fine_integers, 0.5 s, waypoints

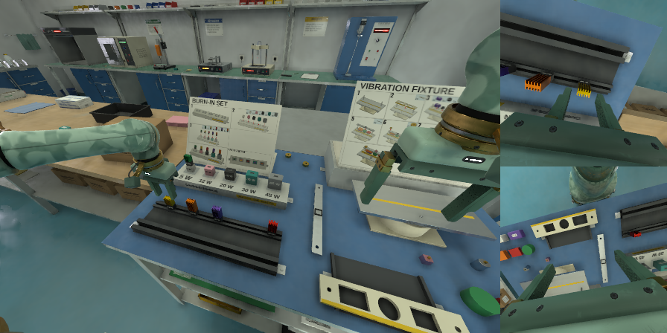R 413 -175 238, 0 0 -100, 0 100 0, 110. L 446 386 50, 0 0 -100, -1 100 0, 45. Base. Camera 175 24 457, 74 22 -63, 28 -96 0
41300,-17497,23807,6,-31401,2,11000,44623,38640,4967,186,-31393,-67,4517,0,0,0

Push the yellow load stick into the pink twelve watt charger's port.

41301,-17498,23798,8,-31406,2,11000,44670,38651,377,182,-31388,-68,4517,-7,0,2
